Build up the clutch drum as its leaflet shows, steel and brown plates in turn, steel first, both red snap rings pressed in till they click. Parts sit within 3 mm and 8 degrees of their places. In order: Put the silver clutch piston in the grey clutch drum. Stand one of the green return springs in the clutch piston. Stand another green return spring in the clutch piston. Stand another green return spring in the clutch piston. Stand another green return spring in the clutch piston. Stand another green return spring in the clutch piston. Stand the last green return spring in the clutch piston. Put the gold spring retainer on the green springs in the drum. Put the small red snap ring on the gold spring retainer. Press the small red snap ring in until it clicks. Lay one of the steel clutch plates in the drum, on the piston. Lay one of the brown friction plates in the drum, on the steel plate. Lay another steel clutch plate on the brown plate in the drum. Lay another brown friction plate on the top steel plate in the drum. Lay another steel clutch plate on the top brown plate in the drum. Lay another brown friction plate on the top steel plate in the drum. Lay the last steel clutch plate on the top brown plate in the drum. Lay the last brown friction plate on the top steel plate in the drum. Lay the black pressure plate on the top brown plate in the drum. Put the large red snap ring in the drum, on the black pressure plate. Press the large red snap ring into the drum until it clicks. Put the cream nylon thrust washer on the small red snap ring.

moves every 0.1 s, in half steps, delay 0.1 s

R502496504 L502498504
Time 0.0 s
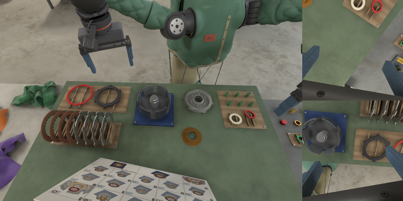C555 R466583341500600500403500476110e408545452 L596591304500600500597500524110e700556374

R496500509 L495500511
R483504520 L485506521
R465518536 L471522538500496500500
R447534555 L458542556500492500460
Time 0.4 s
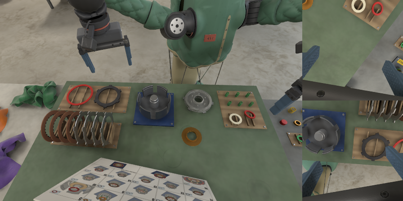C555 R463584343500600500403500476110e407546454 L594592306500600500597500524110e699556373

R434548566e486536576 L446558570500488500500
R431552571 L443564575500482500500
R432550570 L447564573500478500500e479508485
R434550566 L447568573502478501500e473506483
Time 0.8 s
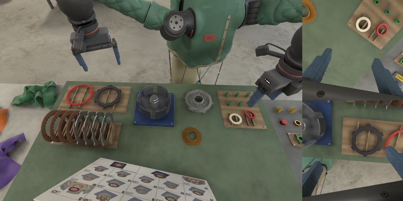C555 R449595356501600500403501476110e405554471 L583605320501600500594499535070e698557372

R445542554 L445568571500480503500
R459532542 L442572572499478502500
R477516526 L445572569500478500500
L444574570502478501500e451510476
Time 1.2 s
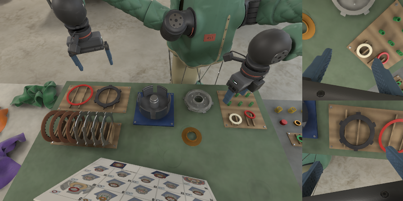C555 R439603366500600500403500476110e406557487 L571619334500600499587500549070e694558369

L445572571502478501500
L448572571500478500500
L449574567500480500500
L451574563499480502500
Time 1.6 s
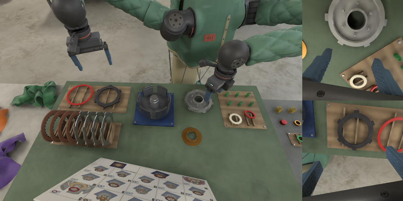C555 R438603367500600500403500476110e407557489 L560635348501600500579499561070e684559365

L462566551499482502500
L478548531500488500500e464516485
L490530518502492501500e478512490
hold
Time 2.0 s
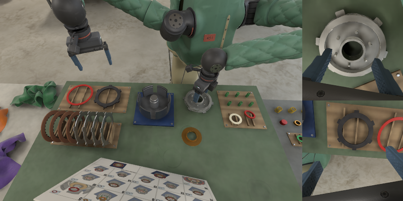C555 R438603367500600500403500476110e407557489 L553648357501600500572500570070e675562361

L500500503
hold
hold
hold
hold
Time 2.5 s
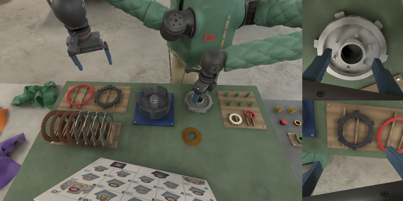C555 R438603367500600500403500476110e407557489 L552649357500600500571500571070e675563361

R502494504 L502494504
hold
R501494506
R502496504
hold
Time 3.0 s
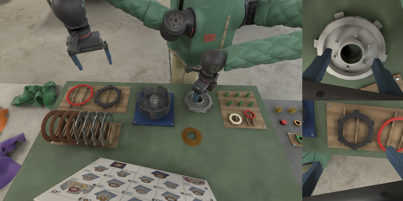C555 R438603367500600500403500476110e407557489 L552649357500600500571500571070e675563361

L502498501
L502508501
L500518500
L500524500
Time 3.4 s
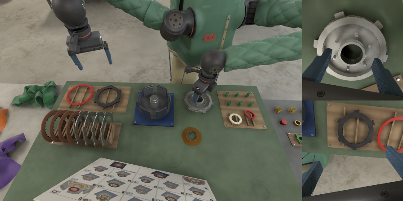C555 R439603367500600500403500476110e407557489 L552650357500600500571500571070e675563361

L500526500
L502520501
L502514504
hold
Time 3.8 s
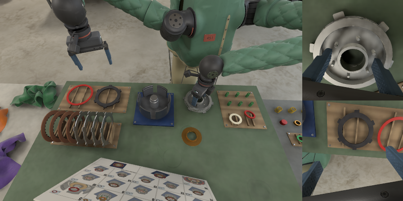C555 R439603367500600500403500476110e407557489 L552655356500600500571500571070e674566360

L500500503
hold
L502498501500500500471
hold
hold
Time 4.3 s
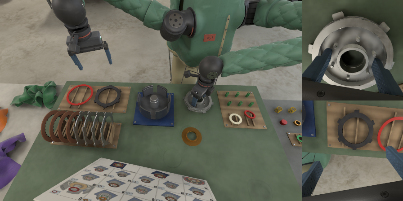C555 R439603367500600500403500476110e407557489 L552656356500600500571500571070e674567359

hold
hold
hold
L500486503
L500466503
